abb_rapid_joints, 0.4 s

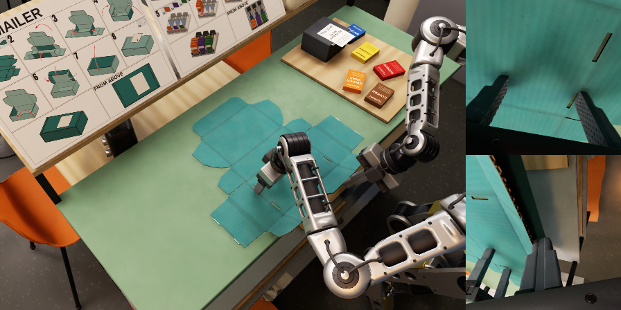R joints 93 -13 -107 106 52 -72 42, 311 180 37, 47 33 -82, -88 9 -46, 0. L joints 42 53 -39 103 58 -91 29, 482 299 17, 26 -2 -96, 9 100 0, 80. Torso joints 383. Base. Camera 183 797 925, 38 -44 -81, -76 -65 0
T_ROB_R: MoveAbsJ [93.5,-13.5,-107.0,106.4,52.0,-72.2,41.8], vmax, fine, tool0;
T_ROB_R: g_MoveTo 0.0;
T_ROB_L: MoveAbsJ [42.0,52.7,-39.5,103.2,57.8,-90.6,28.7], vmax, fine, tool0;
T_ROB_L: g_MoveTo 79.6;
Set_torso [383.3];
Set_base [0.0,0.0,0.0];

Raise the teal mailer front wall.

T_ROB_R: MoveAbsJ [95.4,-8.6,-104.7,101.5,55.6,-68.2,32.6], vmax, fine, tool0;
T_ROB_L: MoveAbsJ [41.2,52.1,-40.5,102.3,57.5,-89.9,28.0], vmax, fine, tool0;
T_ROB_L: g_MoveTo 80.0;
Set_torso [382.4];
Set_base [0.1,0.1,0.0];
